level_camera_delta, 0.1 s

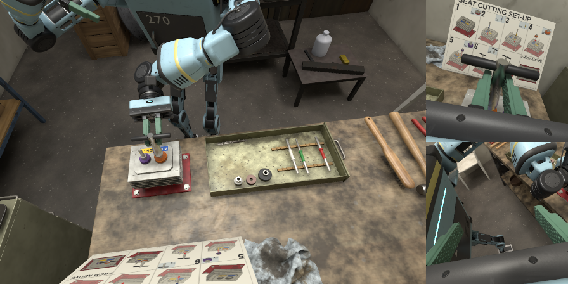R -333 338 702, 83 55 -9, -21 16 -96, 110. L -186 519 343, 13 18 -98, -99 -1 -13, 18. Base. Camera 720, -4 84 54, 100 5 0

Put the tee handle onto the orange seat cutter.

R500500500 L500510500500500500482 B500500500
